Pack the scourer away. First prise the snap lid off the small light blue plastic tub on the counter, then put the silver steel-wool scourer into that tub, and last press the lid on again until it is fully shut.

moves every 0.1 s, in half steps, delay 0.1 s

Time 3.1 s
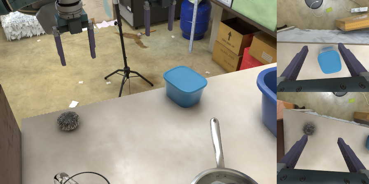C540 R453616428500600500590500543080e401567412 L516619477500600500590500543080e519570532

hold
hold
hold
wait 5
L501510494493490503460e498502510
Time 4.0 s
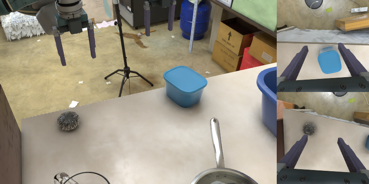C540 R453616428500600500590500543080e401567412 L516619477500600500590500543080e519570532

L502520486486482508460e494506518
L503526482482474509460e490510523
L504526479479472509500
L507524479479470509460
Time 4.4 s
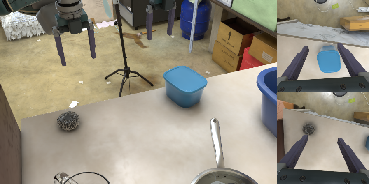C540 R453616428500600500590500543080e401567412 L516623474495599489582510556068e517571536

L508524481479472509460
L508524481478472510467
L509524482475470510500
L510522484476468509500
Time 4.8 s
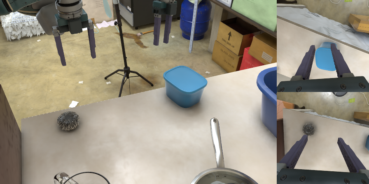C540 R453616428500600500590500543080e401567412 L518628470492596472569525568032e514576541

L509520485476468509500
L510520487475470507500
L511520488474470506500e466520535
L511518488474470506500
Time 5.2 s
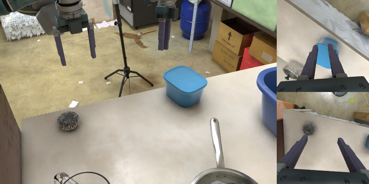C540 R453616428500600500590500543080e401567412 L520632467495589455551541576026e508580548

L512516490473470504500
L512516490473470504500
L512516493473470504500
L511516494471472503500
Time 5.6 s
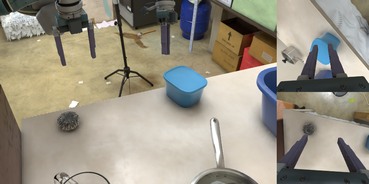C540 R453616428500600500590500543080e401567412 L523636465503579439534556575026e500585553

L511516494470472501500
L509516495470472501500
L510514497470472501500
L510514500470472501500
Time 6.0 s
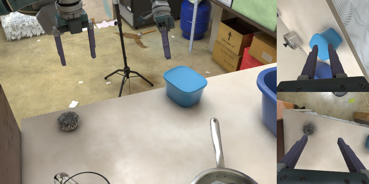C540 R453616428500600500590500543080e401567412 L525639464516565426519572567026e489593557

L508514501470474501500
L507516502467474501500
L505514503467476501500
L503512503472480500500
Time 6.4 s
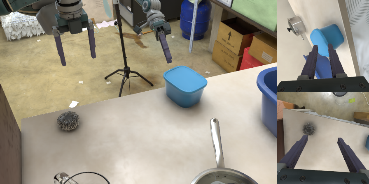C540 R453616428500600500590500543080e401567412 L526642464529548417508585552026e477599558

L500510503477482500500e498490507
L503510503479484499500e549458510
L501514507476482499500e568454502
L500516513472478500500
